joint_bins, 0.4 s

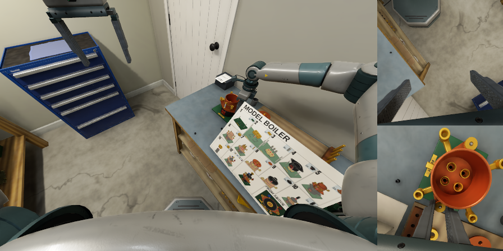R joints 92 42 -111 87 -88 71 -8, 663 -309 86, 0 0 -100, 78 -62 0, 22. L joints 128 45 -107 99 -63 97 -119, 566 276 443, 0 0 -100, -16 99 0, 128. Torso joints 740. Base. Camera 128 0 656, 59 0 -80, 0 -100 0

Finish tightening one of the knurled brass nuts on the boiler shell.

127 129 130 128 127 127 235 0 128 128 128 127 128 128 128 255 128 128 128 128
